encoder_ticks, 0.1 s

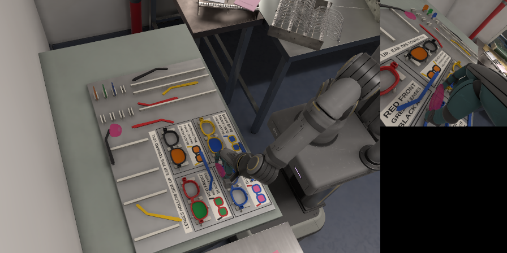R joints -44 22 -22 119 145 -55 -40, 419 37 75, 15 1 -99, 0 -100 -1, 33, tips 12 7 105, 13 68 105, 5 37 61. Torso joints 570. Base. Camera 755 419 1088, -25 -46 -85, -93 35 9
1547,2293,1794,3407,3692,1427,1596,33,12,7,105,13,68,105,5,37,61,570,0,0,2048

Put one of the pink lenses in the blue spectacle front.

1524,2349,1864,3339,3777,1333,1584,31,13,8,105,13,66,105,5,36,61,570,0,0,2048
